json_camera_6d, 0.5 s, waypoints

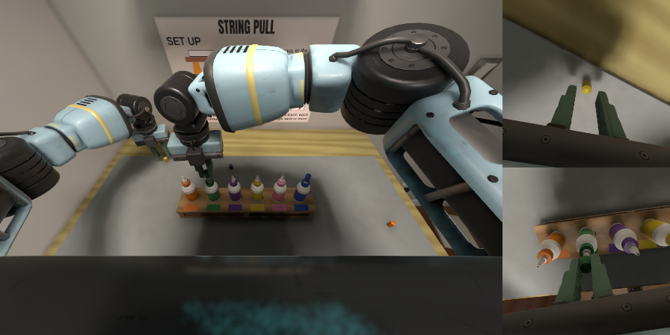R -122 13 454, 0 65 76, 100 -7 7, 14. L -362 -57 683, 0 63 77, 97 -20 16, 28. Base. Head 0 50. Camera 1407, 0 -64 -77
{"right": {"position": [-0.122, 0.013, 0.454], "rotation": [-0.098, -0.758, 0.645, 0.995, -0.073, 0.065], "gripper": 0.014}, "left": {"position": [-0.362, -0.057, 0.683], "rotation": [-0.255, -0.749, 0.611, 0.967, -0.197, 0.161], "gripper": 0.028}, "base": [0.000, 0.000, 0.000], "head": [0.001, 0.879]}

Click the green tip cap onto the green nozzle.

{"right": {"position": [-0.123, 0.029, 0.474], "rotation": [-0.098, -0.759, 0.644, 0.995, -0.072, 0.066], "gripper": 0.000}, "left": {"position": [-0.362, -0.038, 0.704], "rotation": [-0.255, -0.751, 0.610, 0.967, -0.192, 0.168], "gripper": 0.028}, "base": [0.000, 0.000, 0.000], "head": [0.000, 0.879]}
